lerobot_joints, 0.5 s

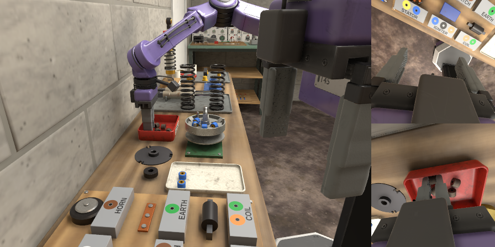R joints 115 37 46 84 -43 -78 73, 571 -247 32, 0 0 -100, -28 -96 0, 13. L joints 155 60 40 106 -23 -115 71, 451 329 241, 0 0 -100, 0 -100 0, 94. Torso joints 603. Base. Camera 592 517 352, -16 -91 -38, -98 18 -1
{"right_j1.pos": 115.4, "right_j2.pos": 36.6, "right_j3.pos": 46.0, "right_j4.pos": 84.4, "right_j5.pos": -42.6, "right_j6.pos": -78.0, "right_j7.pos": 72.6, "right_grip.pos": 14, "left_j1.pos": 155.4, "left_j2.pos": 60.1, "left_j3.pos": 40.1, "left_j4.pos": 105.7, "left_j5.pos": -23.1, "left_j6.pos": -114.6, "left_j7.pos": 70.8, "left_grip.pos": 100, "t1.pos": 602.8, "forward.pos": 0.0, "left.pos": 0.0, "turn_left.pos": 0.0}

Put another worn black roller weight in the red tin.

{"right_j1.pos": 115.2, "right_j2.pos": 36.5, "right_j3.pos": 46.0, "right_j4.pos": 84.3, "right_j5.pos": -42.8, "right_j6.pos": -77.6, "right_j7.pos": 72.5, "right_grip.pos": 25, "left_j1.pos": 155.4, "left_j2.pos": 60.1, "left_j3.pos": 40.1, "left_j4.pos": 105.7, "left_j5.pos": -23.1, "left_j6.pos": -114.6, "left_j7.pos": 70.8, "left_grip.pos": 100, "t1.pos": 602.8, "forward.pos": 0.0, "left.pos": 0.0, "turn_left.pos": 0.0}
